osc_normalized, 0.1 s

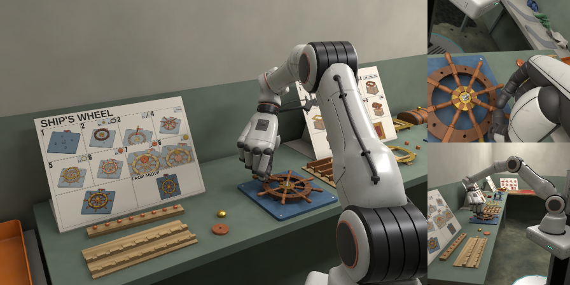R 392 -439 41, 0 0 -100, -4 100 0, 0, tips 24 54 154, 26 78 156, 10 64 89, -15 61 79, -31 59 72. Base. Camera 81 583 603, 39 -84 -38, -91 -42 -1

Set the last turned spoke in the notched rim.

[0.007, 0.001, -0.009, 0.000, -0.001, -0.013, 1.00, 0.000, 0.000, 0.000, 0.000, 0.000, 0.000, 0.000, 0.000, 0.000, 0.000, 0.000, 0.000, 0.000, 0.000, 0.000, 0.000, 0.000, 0.000]
